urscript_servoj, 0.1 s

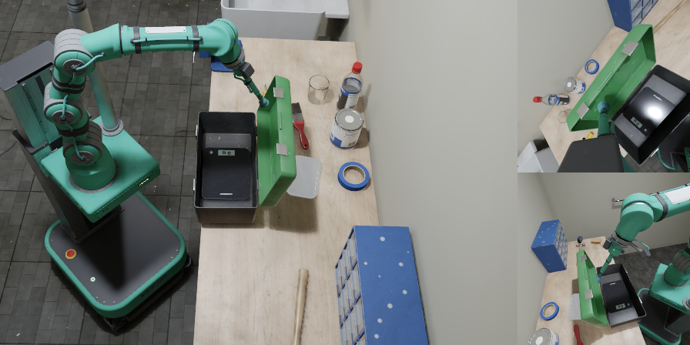R joints -55 -3 13 83 -24 70 34, 413 468 341, 32 33 -89, 11 -94 -31, 40. Torso joints 540. Camera 1127 -371 1641, -35 42 -84, 70 71 6
servoj([-0.9605, -0.0562, 0.2332, 1.4546, -0.4188, 1.2245, 0.5919])
rq_move(0)
set_torso([0.540])

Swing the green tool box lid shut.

servoj([-0.9676, -0.0018, 0.2252, 1.3864, -0.4176, 1.1788, 0.6192])
